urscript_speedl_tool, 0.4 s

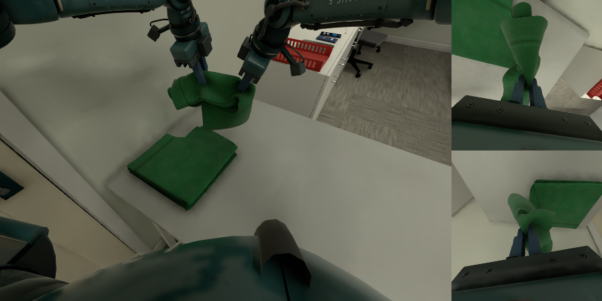R 49 276 486, -27 90 35, -39 23 -89, 8. L -62 279 528, 20 96 18, 39 -25 89, 13. Base. Head 12 48. Camera 1354, 0 74 67, 100 0 0

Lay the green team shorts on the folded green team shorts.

speedl(in_tool([-0.037, -0.023, 0.025, 0.13, 0.06, 0.23]), a=5) # right
rq_move(246) # right
speedl(in_tool([0.044, 0.056, 0.015, 0.00, -0.06, 0.27]), a=5) # left
rq_move(238) # left
set_base([0.000, 0.000, 0.000])
set_head([0.00, 0.00])
